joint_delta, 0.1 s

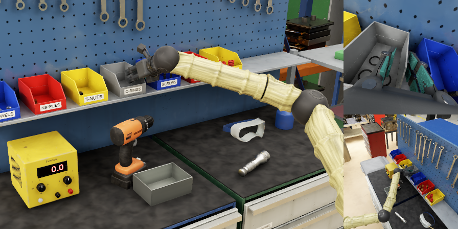R joints 139 68 54 79 54 66 57, 839 -830 318, 62 -62 -47, -71 -71 0, 34. Torso joints 612. Camera 383 798 877, 18 -90 -39, -98 -20 2

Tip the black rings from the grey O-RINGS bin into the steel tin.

R498501500497500496499500
